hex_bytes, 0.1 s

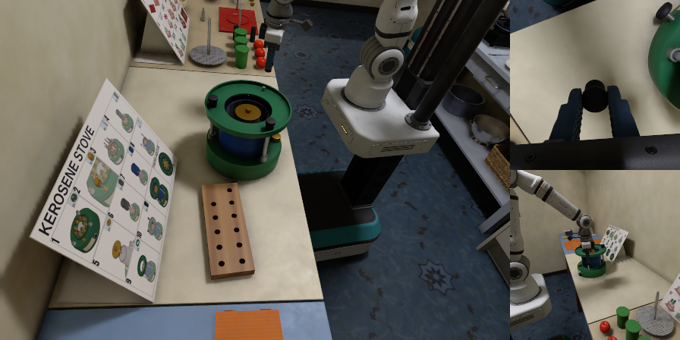R 113 521 939, -1 100 1, -17 1 -99, 24. Base. Camera 722, 9 73 67, 99 -13 0

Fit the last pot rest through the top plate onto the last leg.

80F92C75F800800800FFF800800800
